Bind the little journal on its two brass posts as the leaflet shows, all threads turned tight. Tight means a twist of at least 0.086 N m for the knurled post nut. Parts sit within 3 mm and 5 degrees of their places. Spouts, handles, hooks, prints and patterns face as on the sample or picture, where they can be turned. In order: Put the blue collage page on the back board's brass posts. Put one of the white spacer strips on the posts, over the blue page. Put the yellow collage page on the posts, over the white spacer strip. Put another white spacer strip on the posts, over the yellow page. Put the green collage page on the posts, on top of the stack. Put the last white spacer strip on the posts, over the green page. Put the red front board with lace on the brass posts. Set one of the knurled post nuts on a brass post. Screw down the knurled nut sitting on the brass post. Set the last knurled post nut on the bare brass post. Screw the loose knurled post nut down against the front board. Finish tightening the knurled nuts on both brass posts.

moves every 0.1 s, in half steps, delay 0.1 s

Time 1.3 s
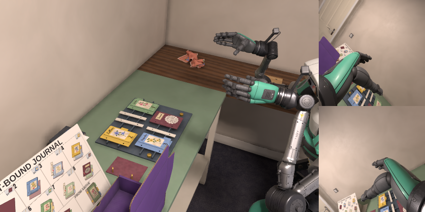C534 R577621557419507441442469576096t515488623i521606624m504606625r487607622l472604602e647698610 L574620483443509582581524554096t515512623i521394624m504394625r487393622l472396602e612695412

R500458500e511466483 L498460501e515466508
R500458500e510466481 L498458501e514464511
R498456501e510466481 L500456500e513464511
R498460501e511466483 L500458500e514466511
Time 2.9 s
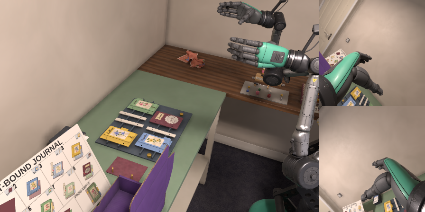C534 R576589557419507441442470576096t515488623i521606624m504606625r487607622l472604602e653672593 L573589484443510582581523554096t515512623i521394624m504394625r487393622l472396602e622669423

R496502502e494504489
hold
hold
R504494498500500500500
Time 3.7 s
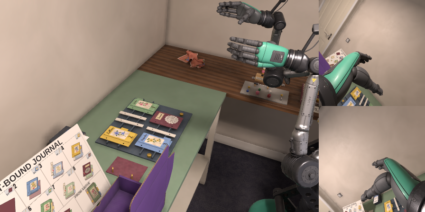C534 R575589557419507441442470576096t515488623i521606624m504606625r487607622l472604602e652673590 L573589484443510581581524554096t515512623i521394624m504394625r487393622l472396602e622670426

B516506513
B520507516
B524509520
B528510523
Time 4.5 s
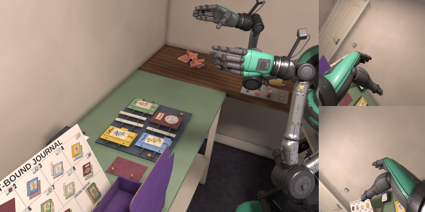C534 R550590540426507433434470569096t515488623i521606624m504606625r487607622l472604602e623673581 L556589467434511575575523562096t515512623i521394624m504394625r487393622l472396602e611669414

B540515533
B541516535
B543516535
B543516535
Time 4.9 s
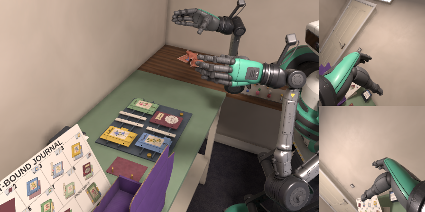C534 R527590520434507426427470562096t515488623i521606624m504606625r487607622l472604602e599672570 L540589447427511567568523570096t515512623i521394624m504394625r487393622l472396602e602669403

B543516535
B542516535
B541516534
B540515533
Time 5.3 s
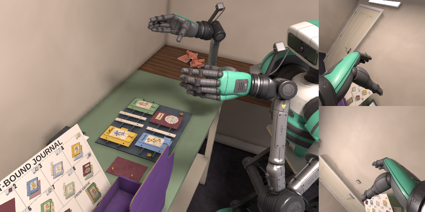C534 R507590499442508419421470554096t515488623i521606624m504606625r487607622l472604602e573672556 L528589428420511560560523576096t515512623i521394624m504394625r487393622l472396602e593669390

B538514531
B536513530
B534513528
B531511525
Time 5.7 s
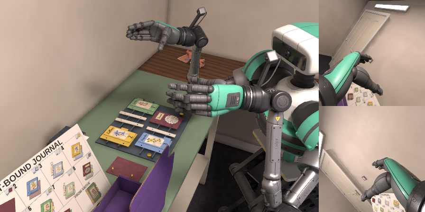C534 R492590478449508414417470547096t515488623i521606624m504606625r487607622l472604602e552672541 L518589410415511552553523582096t515512623i521394624m504394625r487393622l472396602e587669377

B527510522
B524508519
B520507517
B516506513
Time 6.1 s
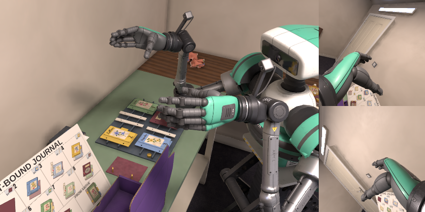C534 R482590463454508411414470541096t515488623i521606624m504606625r487607622l472604602e537672529 L513589396412511547548523585096t515512623i521394624m504394625r487393622l472396602e583669368

B512505510
B508503506
hold
hold
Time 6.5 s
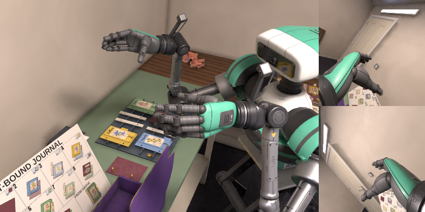C534 R478590457457508410413470539096t515488623i521606624m504606625r487607622l472604602e531672523 L511589391411511545546523586096t515512623i521394624m504394625r487393622l472396602e582669363

hold
hold
hold
hold
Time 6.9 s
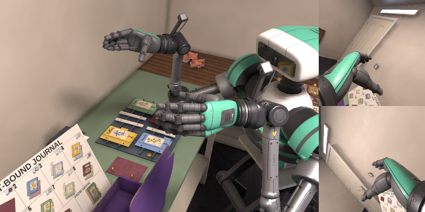C534 R479589457457507410413470539096t515488623i521606624m504606625r487607622l472604602e531672523 L511589391411511545546523586096t515512623i521394624m504394625r487393622l472396602e582669363

Rt500499500i500502500
Rt500493497i500508496m500504498r500502499
Rt500485492i500518490m500513493r500509495l500505497
Rt501480487i500521485m500516489r500517489l499509494
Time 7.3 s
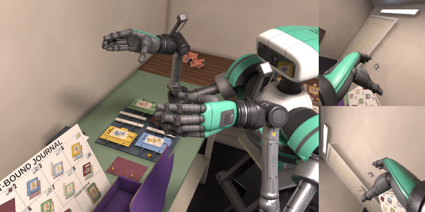C534 R479589457457508410413470539096t515485622i521608623m504608624r487608621l472604602e530672523 L511589391411511545546523586096t515512623i521394624m504394625r487393622l472396602e582669363

Rt499483487i500518486m500516488r500518487l498516486
Rt499490491i500511490m500511491r500512491l498516484
Rt500494494i500505495m500508493r500509493
Rr500505496
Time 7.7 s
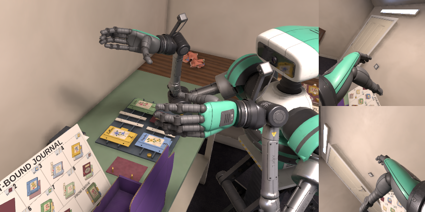C534 R479589457457508410413470539096t515466609i521628609m504626612r487626609l471618592e530672523 L511589391411511545546523586096t515512623i521394624m504394625r487393622l472396602e582669363

Rr500503497
Rt486508507
Rt485520513
Rt486526513
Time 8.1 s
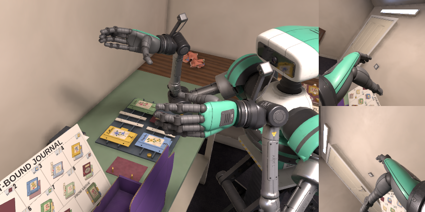C534 R479589457457507410413470539096t508468612i521630607m504630608r487631605l470622587e530672523 L511589391411511545546523586096t515512623i521394624m504394625r487393622l472396602e582669363

Rt495527509
Rt502537507
Rt504530504
Rt503518502
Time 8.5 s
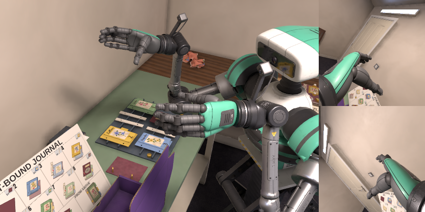C534 R479589457457507410413470539096t500498623i521630607m504630608r487631605l470622587e530672523 L511589391411511545546523586096t515512623i521394624m504394625r487393622l472396602e582669363

Rt501503501
Rt499495500
hold
Rt500498500
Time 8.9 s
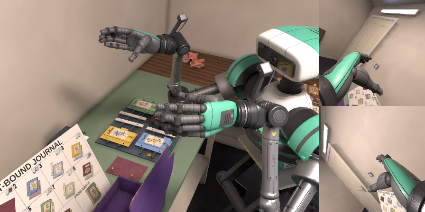C534 R479589457457508410413470539096t503515626i521630607m504630608r487631605l470622587e530672523 L511589391411511545546523586096t515512623i521394624m504394625r487393622l472396602e582669363

hold
Rt500502500
R500502500t500502500
R495512503504500500500
R486532507512500498500e508512512
R474558516521502493500e514522518
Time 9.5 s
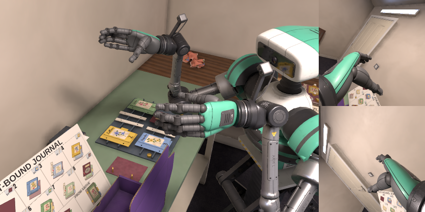C534 R478590457457508410413470539096t502514625i521630607m504630608r487631605l470622587e531673523 L511589391411511545546523586096t515512623i521394624m504394625r487393622l472396602e582669363

R466586522529502492500e522532525
R464610530538500491500e529538534
R465632536546496489500e536544544
R468650546553492488500e545544551
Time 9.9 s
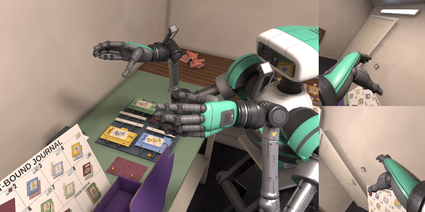C534 R472608461457528414412467533096t502514625i521630607m504630608r487631605l470622587e535679528 L511589391411511545546523586096t515512623i521394624m504394625r487393622l472396602e582669363

R477666555557488488500e554544556
R491676565562484488500e561542561
R505684574566478488500e568538566
R520684582566470488500e572530569
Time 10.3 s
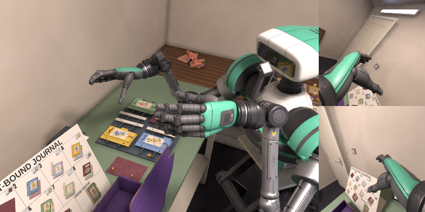C534 R468643473467563430407465512096t502514625i521630607m504630608r487631605l470623586e546688540 L511589391411511545546523586096t515512623i521394624m504394625r487393622l472396602e582669363

R534676588564462489500e575520571
R550668591562458488500e577510570
R561652592558452490500e576498569
R570636592554448490500e573490566
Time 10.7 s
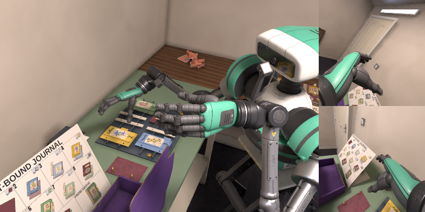C534 R473677490485588456406473479096t502514625i521630607m504630608r487631605l470623586e562693554 L511589391411511545546523586096t515512623i521394624m504394625r487393622l472396602e582669363

R574618590547446491500e568482562
R575602583541446492500
R571584576535448493500
R566568567528450492500
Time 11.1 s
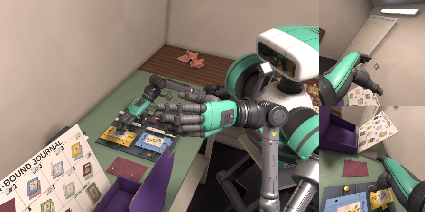C534 R489705510501599488420493440096t502514625i521630607m504630608r487631605l470623586e577690567 L511589391411511545546523586096t515512623i521394624m504394625r487393622l472396602e582669363

R562552558521452493500e536466540
R552540548518458495500e530466536
R543530539513466495500e522472529
R533522528509472495500e515480519
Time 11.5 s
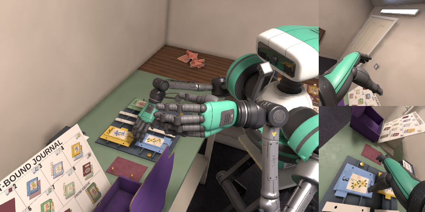C534 R504720525506599509449511415096t502514625i521630607m504630608r487631605l470623586e586684575 L511589391411511545546523586096t515512623i521394624m504394625r487393622l472396602e582669363

R524514519505480497500e511484512
R513506511504488498500e506490508
Re502496504
R501500502500500500500
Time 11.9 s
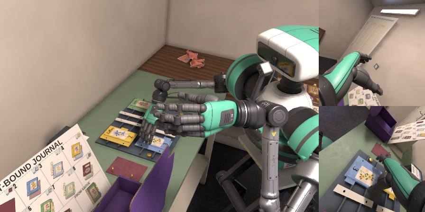C534 R509723530506599514463515408096t502514625i521630607m504630608r487631605l470623586e588681578 L511589391411511545546523586096t515512623i521394624m504394625r487393622l472396602e582669363

hold
hold
Rt499490498
Rt499491498
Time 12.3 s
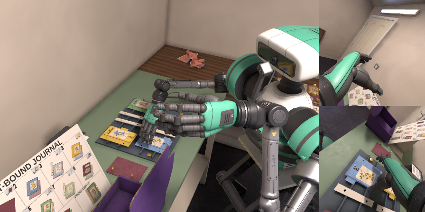C534 R509723530506599514463515408096t502514625i521630607m504630608r487631605l470623586e589681578 L511589391411511545546523586096t515512623i521394624m504394625r487393622l472396602e582669363

Rt499491498
Rt499494499
hold
hold
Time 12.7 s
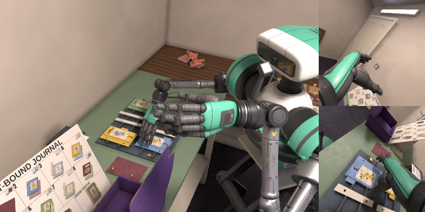C534 R509723530506599514463515408096t501502623i521630607m504630608r487631605l470623585e589681578 L511589391411511545546523586096t515512623i521394624m504394625r487393622l472396602e582669363

Rt500501500
hold
Rt500501500
hold
Rt500499500
hold
R502502499t508498502
R504506498t513497502
R505514497t510497501
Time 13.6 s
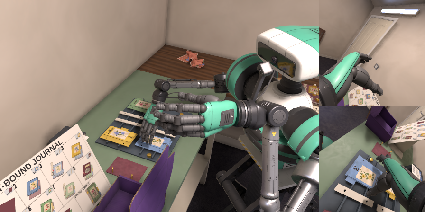C534 R509723530506599514463515408096t505501624i521630607m504630608r487631605l470624585e589681578 L511589391411511545546523586096t515512623i521394624m504394625r487393622l472396602e582669363

R510524497t501499500
R512534496
R512536496t498499500
R510532497t499499500
